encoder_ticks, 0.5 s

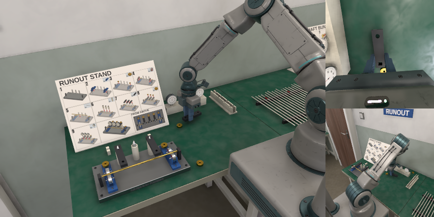R joints 9 57 36 100 -50 39 -45, 558 156 31, 0 1 -100, -98 -19 0, 23. Torso joints 558. Base. Camera -246 560 668, 79 -28 -55, -37 -93 -6
2146,2700,2456,3190,1476,2497,1531,23,558,0,0,2048

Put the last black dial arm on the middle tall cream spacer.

2035,2594,2450,3227,1587,2520,1869,0,558,0,0,2048
